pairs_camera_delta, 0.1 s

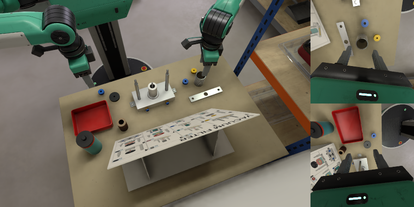R -224 -92 648, 2 46 89, -34 -83 44, 60. L 195 -150 774, 3 46 89, 0 -89 46, 58. Base. Camera 745, -3 -45 -89

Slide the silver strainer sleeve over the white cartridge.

R: position x=+0 y=+0 z=+0 | L: position x=+0 y=+5 z=+7 rotation rx=+0.0 ry=+0.1 rz=-0.1 | base forward=+0 left=+0 turn_left=+0.0
